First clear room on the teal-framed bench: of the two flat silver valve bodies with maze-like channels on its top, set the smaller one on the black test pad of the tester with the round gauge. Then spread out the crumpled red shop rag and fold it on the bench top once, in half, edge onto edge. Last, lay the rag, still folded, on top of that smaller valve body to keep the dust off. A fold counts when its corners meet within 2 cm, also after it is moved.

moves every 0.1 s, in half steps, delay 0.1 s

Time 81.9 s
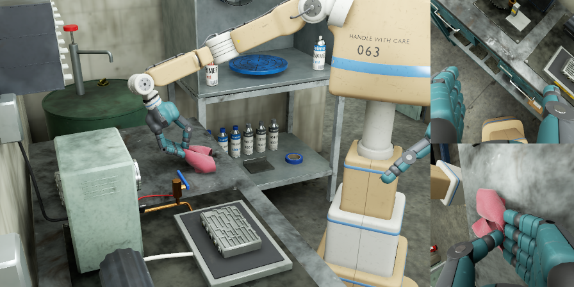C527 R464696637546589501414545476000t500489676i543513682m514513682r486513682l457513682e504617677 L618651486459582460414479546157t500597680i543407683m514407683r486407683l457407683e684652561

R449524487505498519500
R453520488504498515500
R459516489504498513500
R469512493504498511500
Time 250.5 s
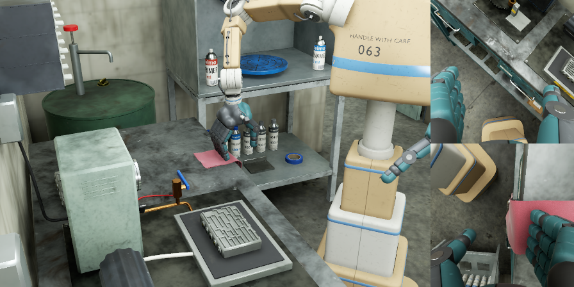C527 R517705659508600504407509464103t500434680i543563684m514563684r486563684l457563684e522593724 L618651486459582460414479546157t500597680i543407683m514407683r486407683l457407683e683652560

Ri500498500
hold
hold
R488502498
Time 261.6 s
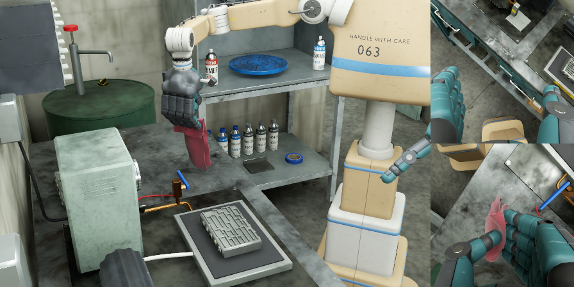C527 R475659613504600507455508411000t500486676i543511682m514511682r486511682l457511682e499594687 L619651486459582460414479546157t500597680i543407683m514407683r486407683l457407683e684652561

R555484463494460501500
R554484458490460500500
R550484456486462500500
R546486453484462501500
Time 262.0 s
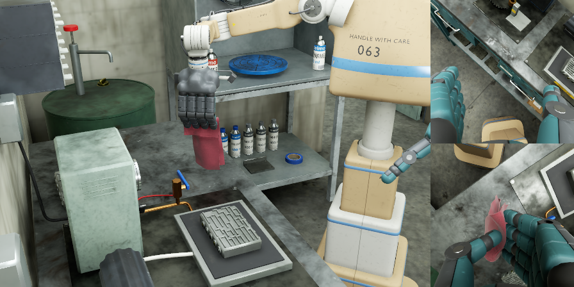C527 R487656604501600502483503401000t500486676i543511682m514511682r486511682l457511682e499599684 L618651486459582460414479546157t500597680i543407683m514407683r486407683l457407683e684652561

R543488450484462501500
R538488445484464499500
R532488441484468499500
R527490436484472499500
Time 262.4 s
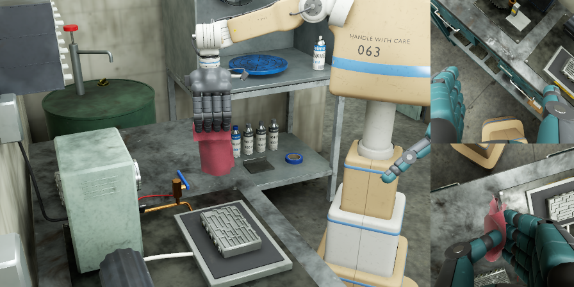C527 R495654590502599489513489401000t500486676i543511682m514511682r486511682l457511682e500608677 L619651486459582460414479546157t500597680i543407683m514407683r486407683l457407683e684652561

R524490429486476498500
R517492426488478496500
R511494425488480498500
R506498428488482498500l500491496
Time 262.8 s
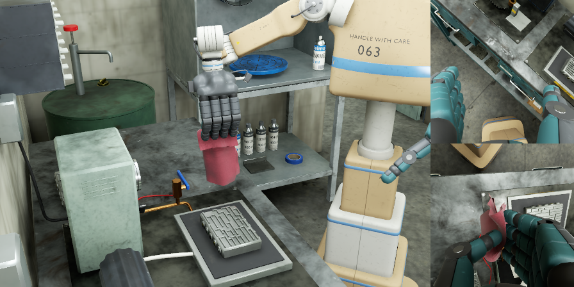C527 R498653576507598482528481406000t500486676i543511682m514511682r486511682l457511682e502617666 L618651486459582460413479546157t500597680i543407683m514407683r486407683l457407683e684652561

R503498436490488498500
R497500443492494499500
R493504444494498499500
R491506448494500499500
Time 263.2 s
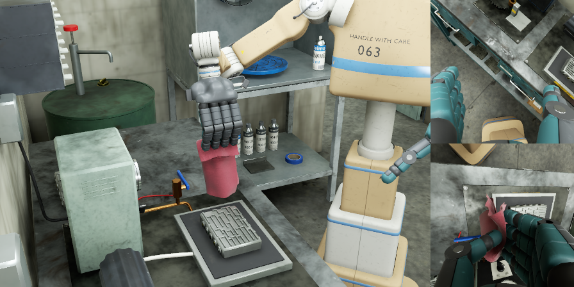C527 R498654561510597477535475410000t500486676i543511682m514511682r486511682l457511682e506624651 L619651486459582460413479546157t500597680i543407683m514407683r486407683l457407683e684652561

R489508447494500499500
R488508451494500501500
R491506458494502501500
R495502471
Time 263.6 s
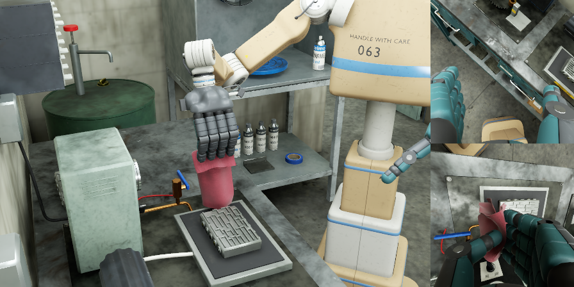C527 R495656550512596474535471411000t500486676i543511682m514511682r486511682l457511682e510627640 L618651486459582460413479546157t500597680i543407683m514407683r486407683l457407683e684653561

R498498488496500501500
hold
hold
hold
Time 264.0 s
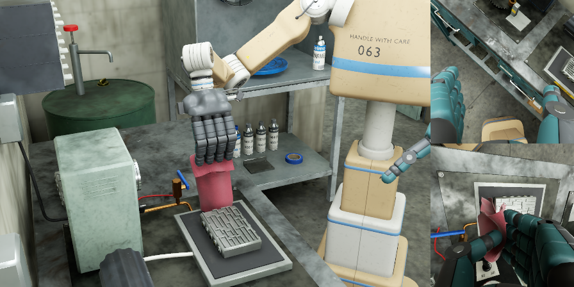C527 R494657547512595472534469411000t500486676i543511682m514511682r486511682l457511682e511627637 L618651486459582460414479546157t500597680i543407683m514407683r486407683l457407683e684653561

hold
hold
hold
hold
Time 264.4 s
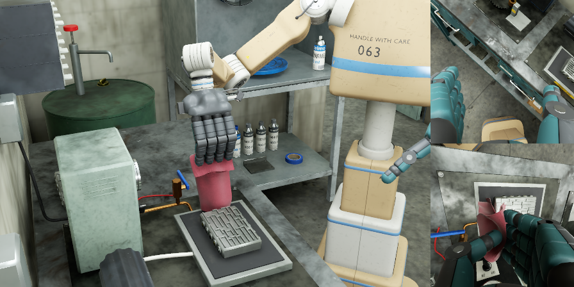C527 R494657547511595471534469411000t500486676i543511682m514511682r486511682l457511682e511627637 L618651486459582460414479546157t500597680i543407683m514407683r486407683l457407683e684652561

hold
hold
hold
hold
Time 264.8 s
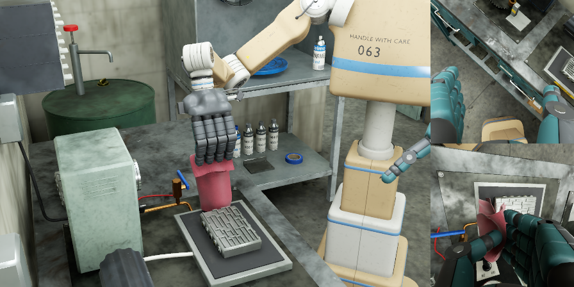C527 R494657547511595471534469411000t500486676i543511682m514511682r486511682l457511682e511627637 L618651486459582460414479546157t500597680i543407683m514407683r486407683l457407683e684652561

hold
hold
hold
hold
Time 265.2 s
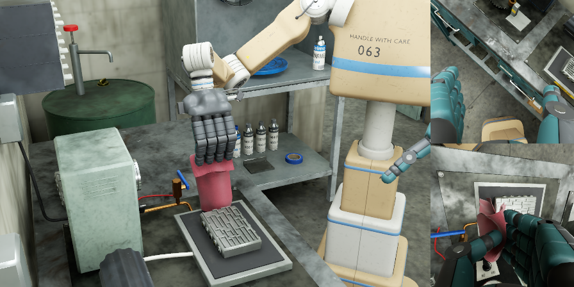C527 R494657547511595471534469411000t500486676i543511682m514511682r486511682l457511682e511627637 L618651486459582460414479546157t500597680i543407683m514407683r486407683l457407683e684652561

hold
hold
hold
hold
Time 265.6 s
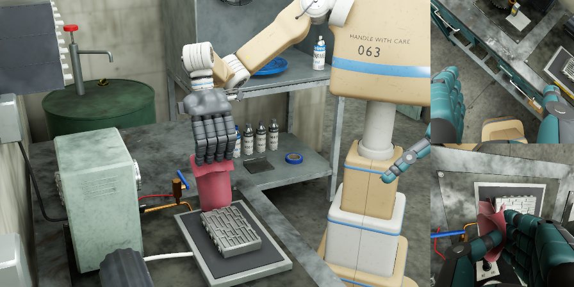C527 R494657547511595471534469411000t500486676i543511682m514511682r486511682l457511682e511627637 L618651486459582460414479546157t500597680i543407683m514407683r486407683l457407683e684652561

hold
hold
hold
R510502489496500499500
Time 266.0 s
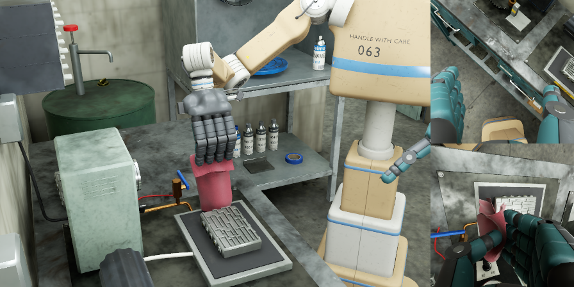C527 R494657547511595471534469411000t500486676i543511682m514511682r486511682l457511682e511627637 L618651486459582460414479546157t500597680i543407683m514407683r486407683l457407683e684653561

R514506478494500497500
R517510472492502497500
R517508470490502498500
R519512471490500498500
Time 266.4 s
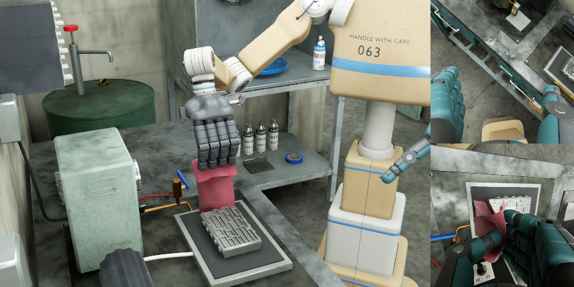C527 R496659542513594467533465412000t500486676i543511682m514511682r486511682l457511682e512629635 L618651486459582460414479546157t500597680i543407683m514407683r486407683l457407683e684652561

R519512471490500496500
R519514469490500496500
R520518467490500498500
R517520468492500499500
